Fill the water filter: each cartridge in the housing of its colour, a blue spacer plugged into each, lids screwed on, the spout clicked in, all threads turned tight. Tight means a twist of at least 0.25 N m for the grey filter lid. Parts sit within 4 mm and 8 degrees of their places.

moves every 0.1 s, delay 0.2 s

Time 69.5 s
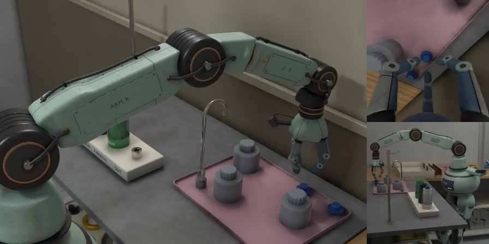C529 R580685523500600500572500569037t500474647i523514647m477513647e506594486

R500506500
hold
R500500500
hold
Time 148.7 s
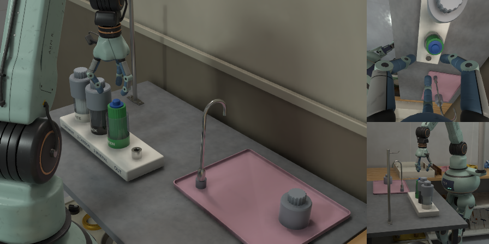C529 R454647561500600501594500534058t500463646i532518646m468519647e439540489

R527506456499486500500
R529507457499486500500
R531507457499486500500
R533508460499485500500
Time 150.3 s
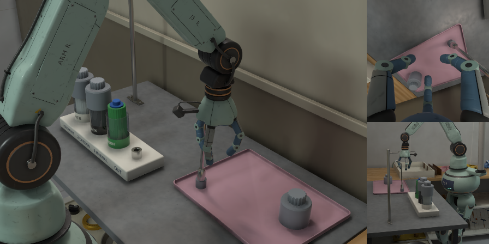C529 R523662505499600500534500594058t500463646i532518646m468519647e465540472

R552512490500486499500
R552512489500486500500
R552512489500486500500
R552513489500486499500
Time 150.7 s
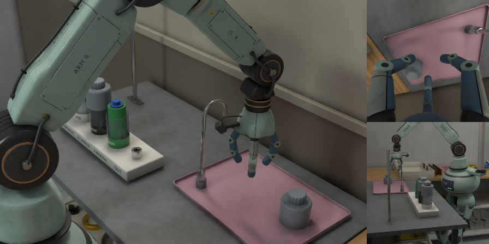C529 R545668501499600500513500599058t500463646i532518646m468519647e480550473

R549513490500487499500
R535515493500490499500
R521517496500494499500
R509512499500497499500
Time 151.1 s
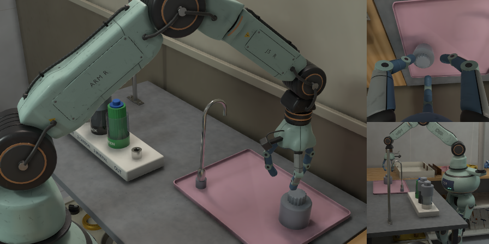C529 R564672496499600500495500600058t500463646i532518646m468519647e495563472

hold
hold
hold
hold
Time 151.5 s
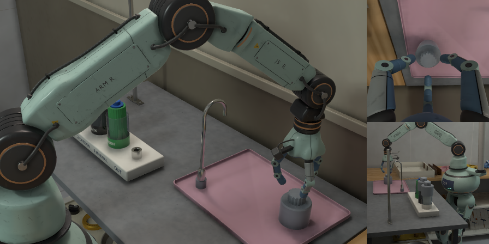C529 R570677495500600500489500599058t500463646i532518646m468519647e499569472

R500508501
R501516502
R501520502
R501519502
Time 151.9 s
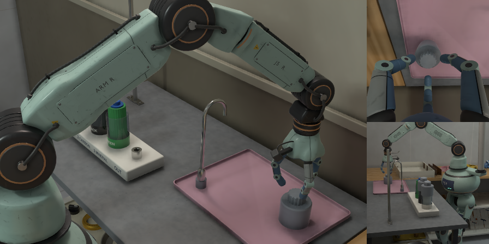C529 R570679495500600500489500599058t500463646i532518646m468519647e500569472

R500511502
hold
hold
Rt500505500i496498500m504497500
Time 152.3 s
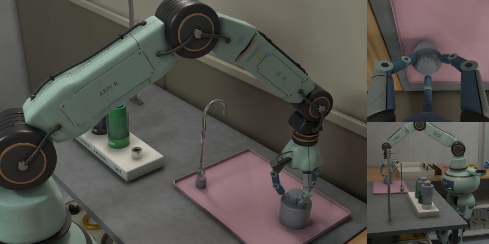C529 R570686496500600500489500599058t500463646i532518646m468519647e502573473

hold
Rt500505500i496498500m504497500
Rt500505500i496498500m504498500
Rt500505500i496498500m504498500
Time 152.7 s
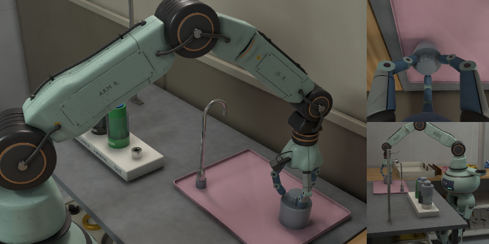C529 R570686496500600500489500599051t500467646i529517646m471516647e502573473

Rt500505500i496498500m504498500
Rt500505500i496498500m504498500
Rt500499500i496497500m500499500
Rt500504498i496497498m505497498
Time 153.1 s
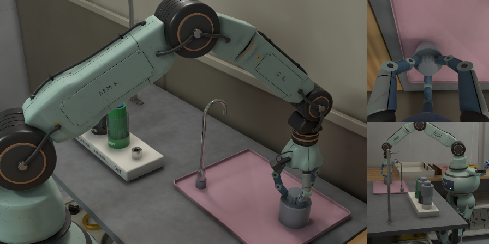C529 R570686496500600500489500599042t500472647i525515647m475515647e502573473

Rt500510496i488493495m513492495
Rt500513495i486492494m516491493
Rt500514495i485491493m517491492
Rt500515495i483490492m518490492
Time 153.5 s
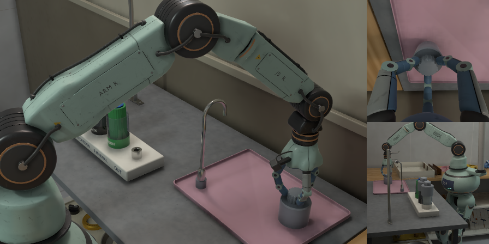C529 R570686496500600500489500599039t500473646i524514646m476514646e502573473

Rt500516494i481489491m519488491
hold
hold
R499486500500498500500
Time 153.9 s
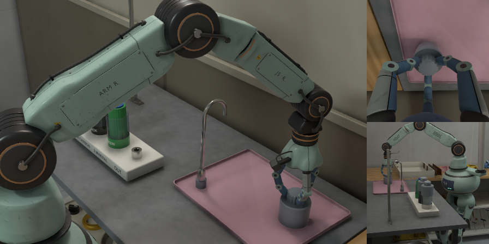C529 R570686496500600500489500599038t500474646i524514646m477514646e502573473

R497473500500496500500
R490464500500493500500
R482464501500491500500
R474469503500487500500
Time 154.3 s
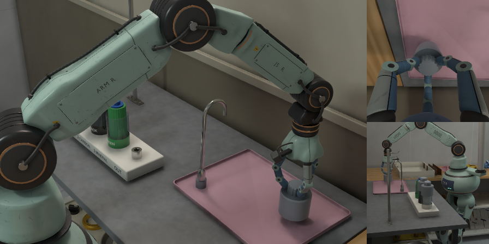C529 R570680496500600500486500599038t500474646i524514646m477514646e500570473

R469477504500484501500
R463483504500482501500
R459486505500481501500
R458487505500482501500
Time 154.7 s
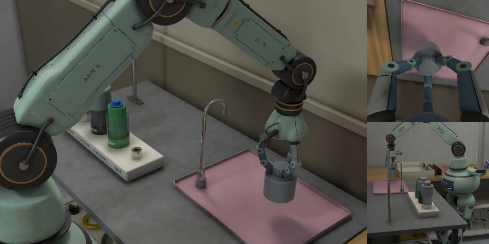C529 R557666498500600500465500594038t500474646i523514646m477514646e490557472

R457488505500482501500
R457488504500482501500
R458488504500482501500
R458488505500482501500
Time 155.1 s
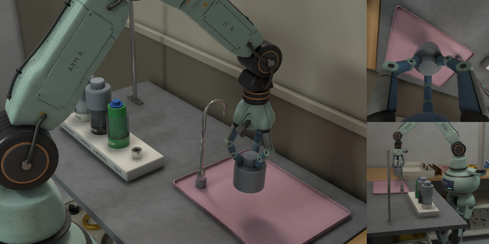C529 R539660500500600500440500580038t500474646i523514646m477514646e476546471

R458488506500482500500
R458488508500482500500
R461488509500482501500
R462488512500482501500
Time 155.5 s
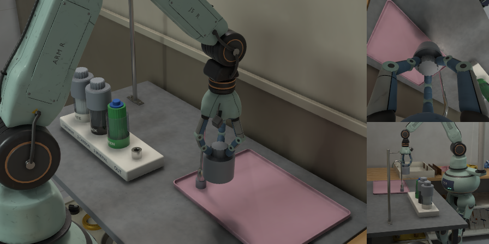C529 R522656502501600500423500564038t500474646i523514646m477514646e462538468

R463489514500482501500
R465490516499482501500
R465490518500482501500
R467490520500482501500
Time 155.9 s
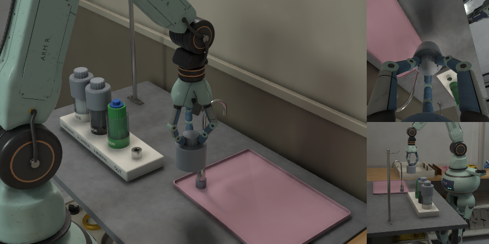C529 R506651506501600500409501541038t500474646i523514646m477514646e451533465

R468490522500482501500
R470491525500482501500
R472492526500482501500
R473492529501482500500
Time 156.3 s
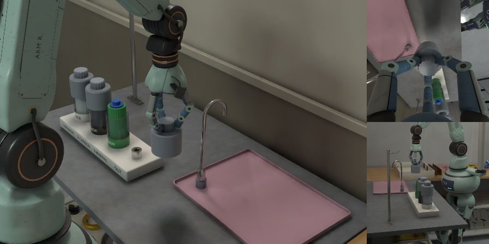C529 R489646516500600500401500511038t500474646i523514646m477514646e443531464

R474491531501482500500
R475492534500482501500
R476493536500482501500
R477493537500482501500
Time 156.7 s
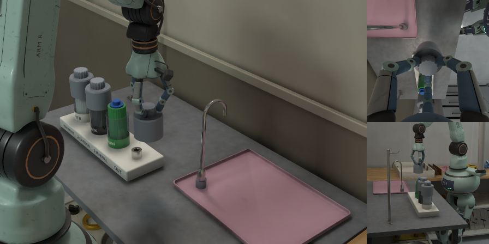C529 R477642529501600500401501484038t500474646i523514646m477514646e440531466

R477492538501482500500
R477493539501482500500
R478493538500482501500i481488490
R478493539500482501500
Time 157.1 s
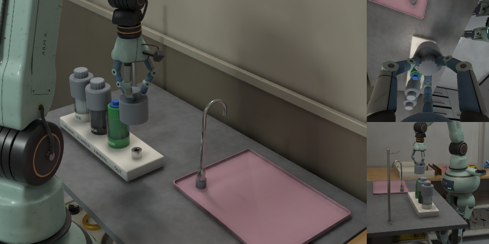C529 R467639545501600500409501458038t500474646i523514646m477514646e440533473

R478493538501482501500
R478493537501482500500
R479495535500483500500
R484503528500486500500
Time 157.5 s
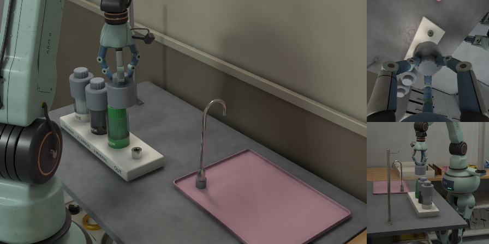C529 R457636562500600500424500435038t500473646i523514646m477513646e439537483

R491510517501491501500
R496507507501496501500
R499502501
hold
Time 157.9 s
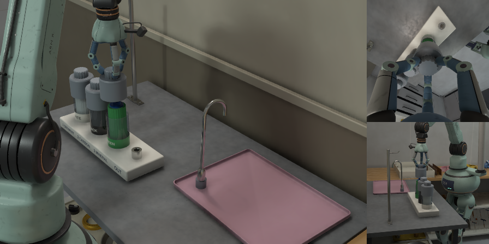C529 R450638572500600500437500422038t500473646i523514646m477513646e438541492

hold
hold
R504509499
R506519498
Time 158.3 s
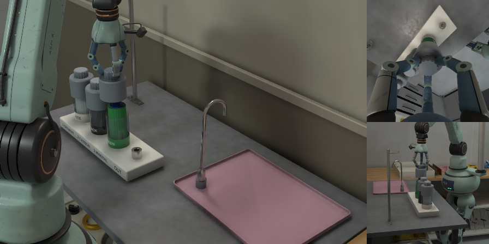C529 R450638572500600500438500422038t500473646i523514646m477513646e438541492

R504525498
R501526499
R500521500
R500514500
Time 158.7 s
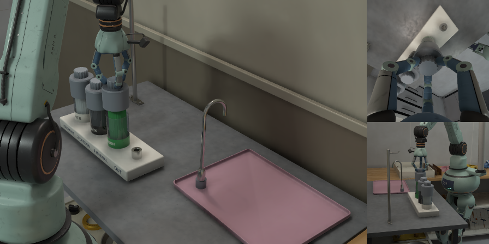C529 R452646571500600500437500422038t500473646i523514646m477513646e439543494

R500510500t500513495i484490493m516489493
R500508500t500511496i487491494m512491494
hold
R500503501t500512496i485489493m515489493
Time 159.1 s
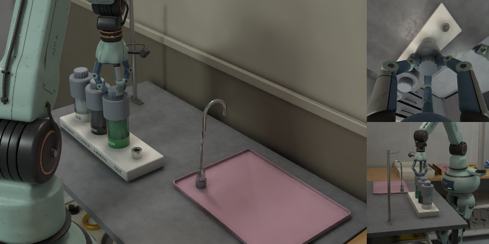C529 R452653571500600500437500422038t500474646i524514646m477514646e439545497

Rt500514495i483489492m517488492
Rt500516494i481487490m519487491
R500503501500503500500t500519492i477485487m523485488
R500503501500521500500t500528485i466479477m533479477
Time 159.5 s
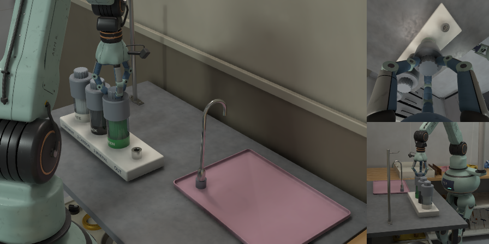C529 R452653571500600500437500422038t500474646i524514646m477514646e439545497

R500503501500542500500t500530484i465479475m535478475
R501503501500552500500i464479475
R501502501500554500500i464479474
R500502500500554500500
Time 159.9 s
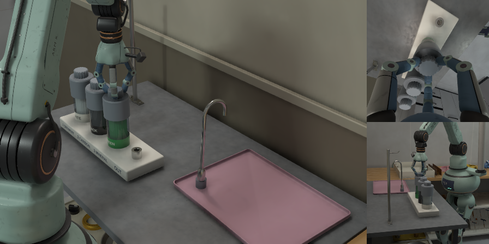C529 R452653571500600500412500453037t500474646i524513646m478514645e439545497

R500502500500555500500
R500502500501555499500
R500502500501554499500
R500502501500554500500
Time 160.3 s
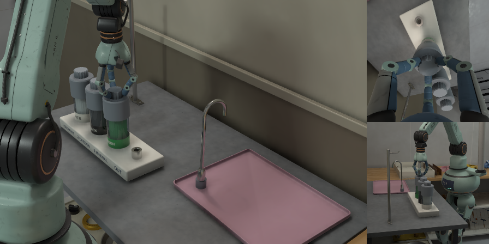C529 R452653571500600500405500530037t500474646i523513645m478514645e439545497

R500502501500553500500
R500502500501554500500
R500502500501554500500i464479475m533477476
R500502501501553500500
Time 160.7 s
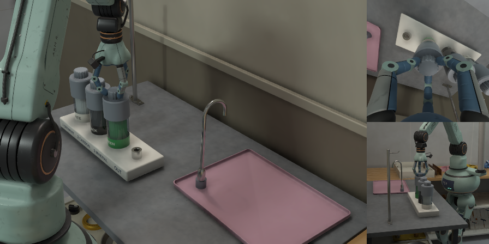C529 R452653571500600500455500589037t500474646i523513645m478514645e439545497

R500502501500555499500
R500502500500555499500
R500502501501554499500
R500502501501554500500
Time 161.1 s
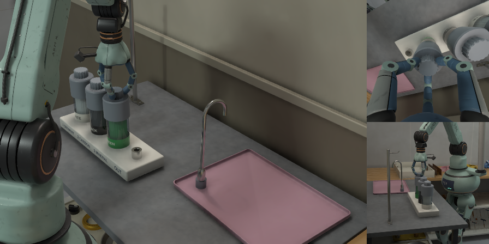C529 R452653571500600500531500595037t500474646i523513645m477513646e439545497

R500502500501555500500
R500502501501555499500
R500502501500554499500
R500502501500554499500
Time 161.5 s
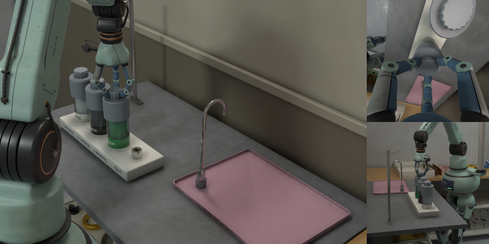C529 R452653571500600500590500544037t500474646i523514645m477513646e439545497

R500502501500555499500
R500501501501554499500
R500501501501554499500
R500501501500554499500
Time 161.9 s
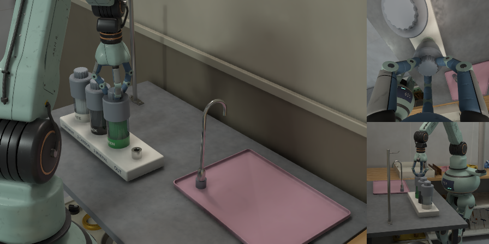C529 R452653571500600500594500467037t500474646i523514645m477513646e439545497

R500501501500554499500
R500501501500553499500
R500501501501550500500
R500501501500531500500
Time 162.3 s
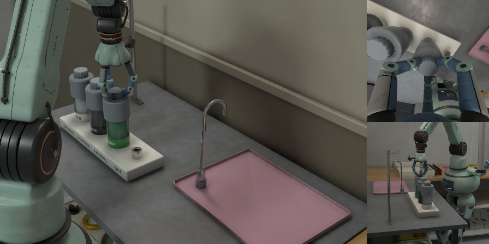C529 R452654571500600500551500414037t500474645i523514645m477513646e439545497

hold
hold
R500501500500500499500
hold
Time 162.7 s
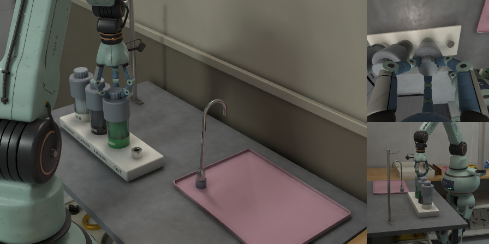C529 R452654571500600500506500400037t500475645i523514645m477513646e439545497

hold
R500501501499499500500t500523489i472482483m527482483
R500501500499498500500t500508497i490493496m510493496
R500501500500497500500t500499500i501500500m499500500
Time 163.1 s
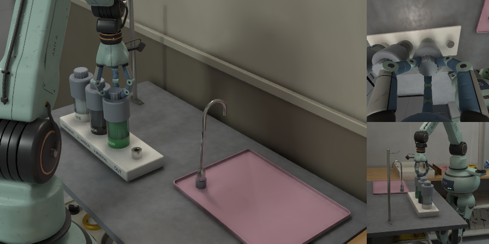C529 R452654571500600501506501400037t500474646i523514645m477513646e439545497

R500501500500497500500t500497500i503501500m498502500
R500501500499497500500t500495500i504502500m497502500
R501500500499494500500t500492500i507503500m494504500
R501500500500477500500t500493501
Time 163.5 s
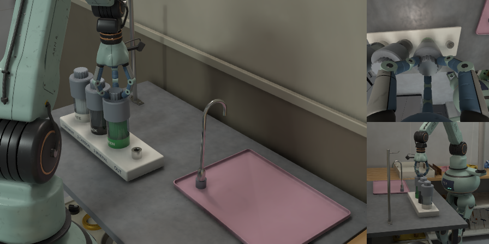C529 R452654571500600500509500400042t500471646i525516646m475514646e439545497

R500500499500459501500t500496501i504501501
R500500499500450501500
R500500500500449500500
R500500500500449500500
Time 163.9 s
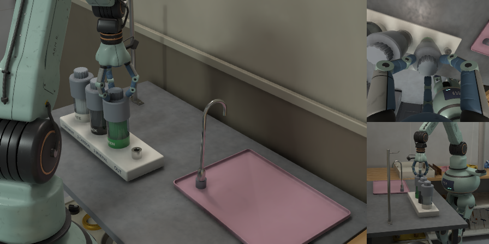C529 R452654571500600500550500413056t500464647i531518646m469518646e439545497

R500500500499448500500
R500500500499448501500
R500500500499448501500
R500500500500448501500
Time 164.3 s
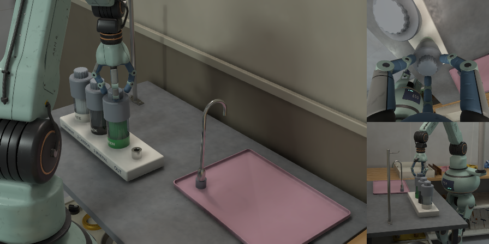C529 R452654571500600500596500471056t500464647i532518647m469518646e439545497

R500500500500449500500
R500500500500449500500
R500500500499449501500
R500500500499449501500
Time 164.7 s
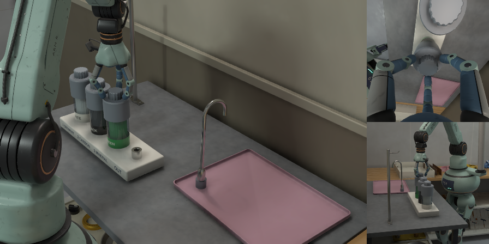C529 R452654571500600500588500547056t500464647i532518647m469518646e439545497

R500500501500449500500
R500500500500449500500
R500500500499448500500
R500500500499449501500
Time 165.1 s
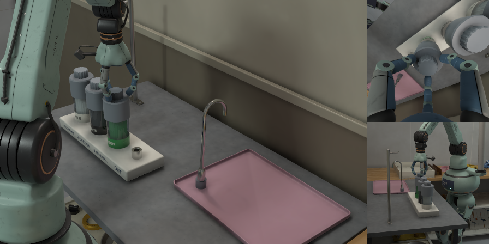C529 R452654571500600500531500595056t500464647i532518647m469518646e439545497

R500500500500449501500
R500500500500448500500
R500500500500449500500
R500500500499448500500
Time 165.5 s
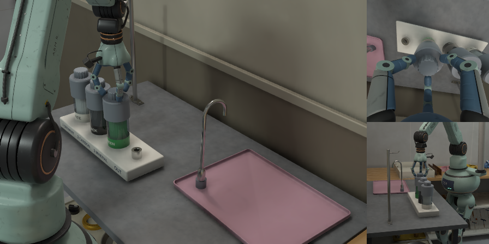C529 R452654571500600500457500590056t500464647i532518647m469518646e440545497

R500500500499449500500
R500500500499449501500
R500500500500449501500
R500500500500448500500
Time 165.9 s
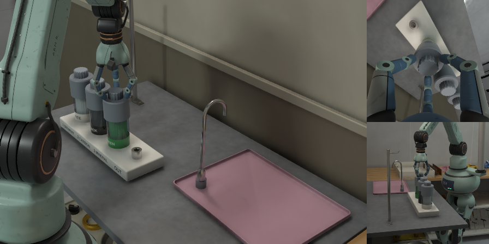C529 R452654571500600500406500535056t500464647i532518647m469518646e439545497

R500500500500448500500
R500500500499448500500
R500500500499449500500t500505500i495498500m503498501
R500500500500449501500
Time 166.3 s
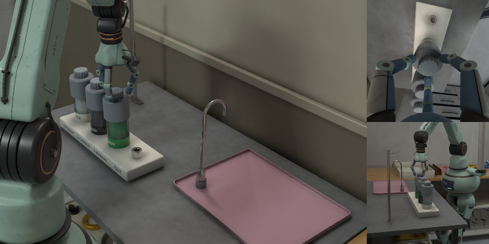C529 R452654571500600500405500469056t500464647i532518647m469518646e439545497

R500500500500452501500t500505500i495498500m504498501
R500500500500471500500t500505500i495497500m505497500
R500500500500491500500t500505500i495497500m505497500
R500500500500501500500t500505500i495497500m505497500
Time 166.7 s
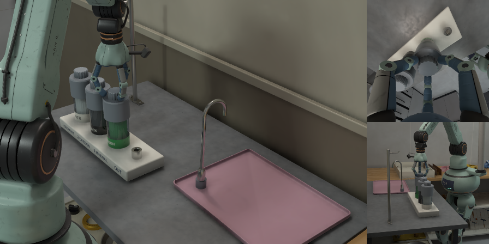C529 R452654571500600500457500410047t500469647i527516647m472516647e440545497

R500500500500507500500t500501500i499499500m501499500
R500500500500524500500t500512495i485491493m516491493
R500501500500541500500t500524488i470484482m529482482
R500501500500549499500t500532482i461480472m537477472
